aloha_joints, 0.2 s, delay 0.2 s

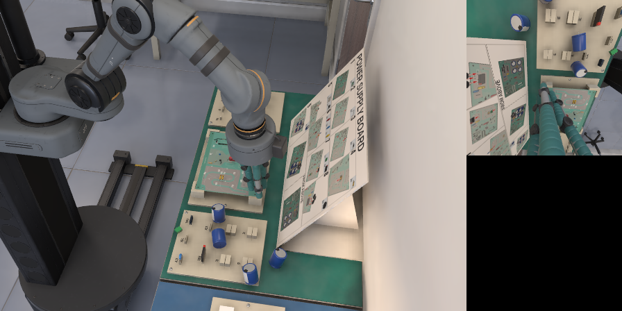R joints 8 12 28 98 -8 58 5, 600 -127 882, 10 7 -99, -70 -71 -12, 17. Torso joints 670. Base. Camera 655 -861 1775, -10 67 -73, 99 15 0
[0.134, 0.212, 0.493, 1.709, -0.138, 1.017, 0.080, 0.13, 0.670, 0.000, 0.000, 0.000]

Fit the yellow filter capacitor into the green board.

[0.114, 0.291, 0.461, 1.775, -0.073, 0.963, 0.293, 0.12, 0.670, 0.000, 0.000, 0.000]
